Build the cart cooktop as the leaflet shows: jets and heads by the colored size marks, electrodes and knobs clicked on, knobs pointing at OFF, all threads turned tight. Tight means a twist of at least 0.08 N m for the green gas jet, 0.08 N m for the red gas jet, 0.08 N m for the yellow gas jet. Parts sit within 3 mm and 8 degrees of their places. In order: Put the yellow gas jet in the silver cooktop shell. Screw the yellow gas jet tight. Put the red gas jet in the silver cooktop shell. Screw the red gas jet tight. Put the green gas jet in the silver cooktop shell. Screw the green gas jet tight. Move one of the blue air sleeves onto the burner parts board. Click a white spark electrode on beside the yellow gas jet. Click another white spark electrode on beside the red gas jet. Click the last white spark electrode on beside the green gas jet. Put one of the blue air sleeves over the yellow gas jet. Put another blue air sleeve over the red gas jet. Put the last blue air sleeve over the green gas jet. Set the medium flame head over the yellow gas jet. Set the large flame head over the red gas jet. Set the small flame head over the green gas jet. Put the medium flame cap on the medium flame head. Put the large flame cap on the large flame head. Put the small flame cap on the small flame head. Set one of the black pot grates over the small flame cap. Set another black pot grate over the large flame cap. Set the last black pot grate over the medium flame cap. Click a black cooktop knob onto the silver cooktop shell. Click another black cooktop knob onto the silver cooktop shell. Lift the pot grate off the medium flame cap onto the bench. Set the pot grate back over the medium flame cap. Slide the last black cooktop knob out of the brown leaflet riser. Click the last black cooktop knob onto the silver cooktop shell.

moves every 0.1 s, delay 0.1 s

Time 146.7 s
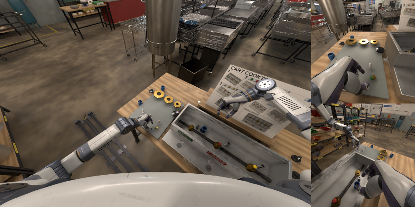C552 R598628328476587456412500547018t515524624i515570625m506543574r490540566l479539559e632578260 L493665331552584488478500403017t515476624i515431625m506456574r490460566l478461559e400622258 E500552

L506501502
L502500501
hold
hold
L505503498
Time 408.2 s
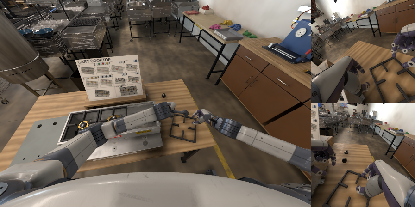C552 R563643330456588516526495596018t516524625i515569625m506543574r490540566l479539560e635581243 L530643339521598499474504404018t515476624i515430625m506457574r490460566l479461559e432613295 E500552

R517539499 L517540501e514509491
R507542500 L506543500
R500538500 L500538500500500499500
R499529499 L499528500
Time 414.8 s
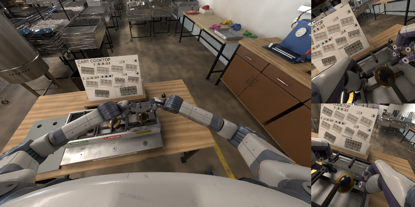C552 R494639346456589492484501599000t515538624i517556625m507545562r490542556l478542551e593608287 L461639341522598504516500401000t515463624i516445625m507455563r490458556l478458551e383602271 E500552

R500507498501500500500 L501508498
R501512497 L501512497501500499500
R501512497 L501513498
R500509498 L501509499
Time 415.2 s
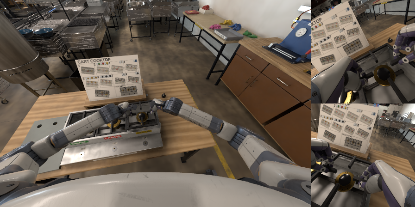C552 R494643346456590493485500599000t515538624i517556625m507545562r490542556l478542551e593609285 L461643340522597504516501401000t515463624i516445625m507455563r490458556l478458551e383603269 E500552

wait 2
R500498499
hold
Rt505529487r500501500
R500498500500499501500 L500497500500500501500
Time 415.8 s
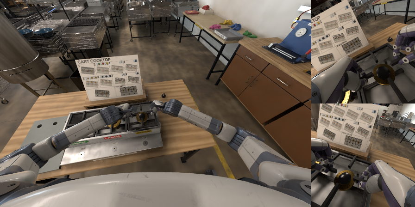C552 R494645346456590493485500599000t515538624i517556625m507545562r490542556l478542551e593610285 L461645340522597504516501401000t515463624i516445625m507455563r490458556l478458551e384604268 E500552

R500499500 L500497501
R500501500 L501499501
R500502500 L501502500
R500503499 L501504499
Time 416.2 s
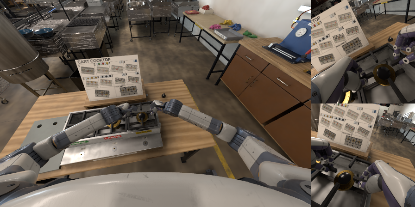C552 R494646346455589493484500599000t516538625i517556625m507545562r490543556l478542551e593610284 L461645341522598504516501401000t515463624i516445625m507455563r490458556l478458551e384604269 E500552

R500504499 L500504499
R500505499 L500504499
R500505499 L501504499
R500504499 L501503499
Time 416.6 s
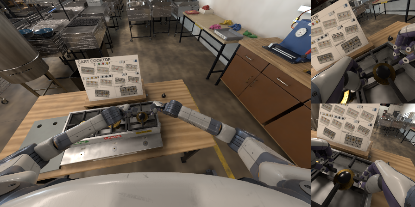C552 R494648346455589493484500599000t516538625i517556625m507545562r490543556l478542551e592611284 L461648341522598504516501401000t515463624i516445625m507455563r490458556l478458551e384605268 E500552

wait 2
R500499499t504525489i503476489 Lt505477490i504522490
R500500499t502511496i501490496 Lt502490497i502510497
Rt500499500i500501500 Lt500501500i500499500
Rt500497500i499503500 Lt500503500i499498500
Rt500495500i500504500 Lt500505500i499496500
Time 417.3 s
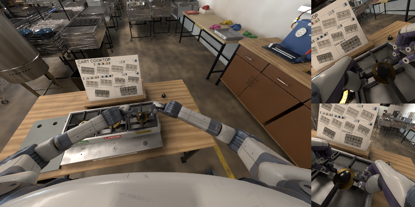C552 R494649346455589493484500599000t516537625i517558626m507545562r490543556l478542551e592611284 L461649341522598504516501401000t515464624i516443626m507455563r490458556l478458551e384605268 E500552

Rt500486499i499512499m500499504r500499502l501498502 Lt500512499i499488499m500502503r500500503l500501503
Rt500488500i499512499r500498506l500499503 Lt500510500i499487499m500503505r500501504
Rt500492500i499507500m500499508r500499505l501498506 Li499492500m500501507r500503504l501502506
Rm500499507r500499503l500500504 L499502500m500500506r500502505l500501503
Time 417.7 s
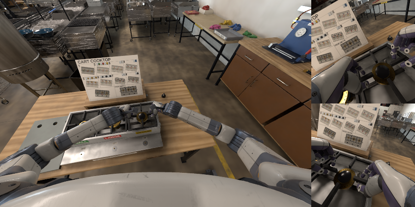C552 R494649346455589493484500599015t516526624i516568625m507544565r490542558l478541553e592611284 L461648341522597505516501401014t515474624i515433625m507457566r490458558l478459553e384605268 E500552

R501501500i499499500m500500506r500500502l500500502 L498502499m500499506r500500504
Rm500500504r500500502l500500502 Lm500499504r500500504l500500502
Rt499501500r500500502 Lm500500502
Rr500500502 Lm499500501r500500502
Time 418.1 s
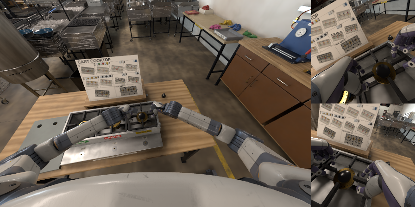C552 R494649346455589493484500599018t516524624i515570625m507543572r490541562l478540556e592611284 L461649341522598504516501401018t515476624i515430626m507457572r490460563l478460556e384605268 E500552

Rr500500502l500500501 Ll501500502
R501495501 L500495500r500500501
R501486501l500500501 L499486500
R504478505500504499500t500488500i500511500r500499501e503493507 L494479500500504499500
R509476511500510498500l501499501e500494508 L487478500500511497500l500501501
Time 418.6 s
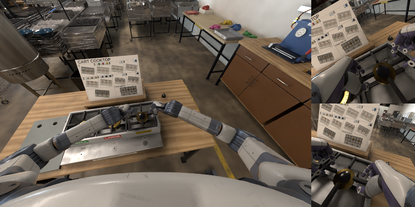C552 R494647346455589493484500599017t515525624i515570625m507543574r490541565l478540559e593610284 L461646341522598505516501401018t515476624i515431626m506457574r490460566l479460559e384604268 E500552

R514481516500516497500e497498506 L479481502500517496500
R515490517500518497500 L474486506499519496500
R516497518500518496500 L470491510499519495500
R517500519499518496500 L469493512498518495500
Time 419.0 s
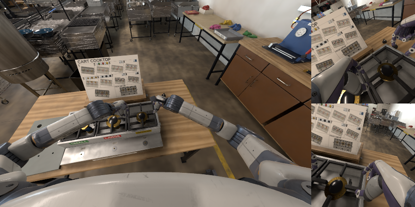C552 R500639352458591501503500600034t515513624i515580625m507543574r490540566l479539560e592609287 L454638342526597499495500400018t515476624i515431626m506457574r490460566l479461560e374592266 E500552

R517500519499519496500 L468494512499518495500
R516500518499519496500 L469494511499518495500
R516500518499518496500 L468494509499518496500
R516500519499518496500 L469494505499518496500
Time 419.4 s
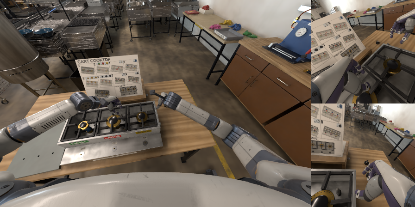C552 R506639359463592509526501597035t515513624i515581625m507543574r490540566l479539560e587610288 L442636345530595491473499404018t515476624i515431626m506457574r490460566l479461560e367581263 E500552

R516501519499519496500e486497509 L470494501498518496500
R515503518499519496500 L470494497498519496500
R515508518498517497500 L470493492497519496500
R516515518498515497500 L470494487497519496500
